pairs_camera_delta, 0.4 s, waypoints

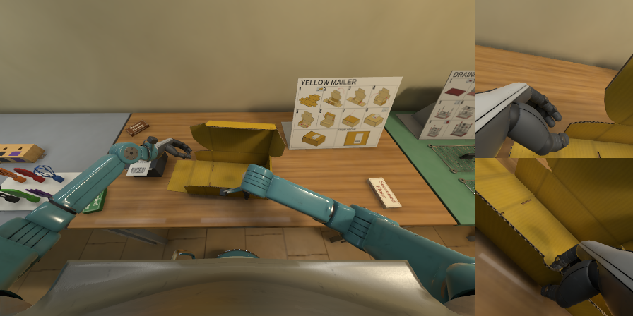R 36 139 600, -1 77 64, 6 -64 77, 0, tips 17 38 124, 26 50 123, 6 51 124. L -207 -19 664, 79 36 50, 20 61 -76, 22, tips 15 -28 125, 21 -65 125, 5 -65 125. Base. Head 0 55. Camera 593, 0 -58 -82

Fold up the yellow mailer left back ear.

R: position x=-1 y=+5 z=+5 rotation rx=-0.4 ry=-0.1 rz=+0.0 grip=+1 thumb thumb_x=+2 thumb_y=+29 thumb_z=-14 index index_x=-6 index_y=-12 index_z=-5 middle middle_x=-1 middle_y=-9 middle_z=-4 | L: position x=+0 y=+0 z=+1 grip=-1 thumb thumb_x=+0 thumb_y=+0 thumb_z=+0 index index_x=+0 index_y=-1 index_z=+0 middle middle_x=+0 middle_y=+0 middle_z=+0 | base forward=+0 left=+0 turn_left=+0.0
